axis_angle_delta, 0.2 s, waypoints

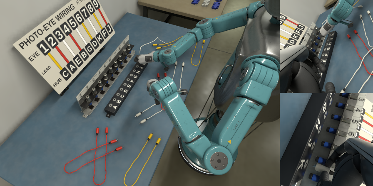R 623 -5 72, 67 -56 -48, 67 74 6, 1, tips 18 35 106, 19 57 108, 6 45 63. L 392 322 194, 0 0 -100, -70 71 0, 14, tips 17 -26 107, 17 -68 107, 6 -43 75. Base. Camera 225 806 909, 26 -54 -80, -90 -43 0

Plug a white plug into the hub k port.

right position: 0.0 0.1 0.0; gripper: 0.1; thumb: 0.2 2.0 -1.2; index: 0.4 -1.9 -1.3; middle: 0.0 0.0 0.0
left position: 0.0 0.0 0.0; gripper: 1.4; thumb: 0.0 0.0 0.0; index: 0.0 0.0 0.0; middle: 0.0 0.0 0.0
base: 0.0 0.0 0.0
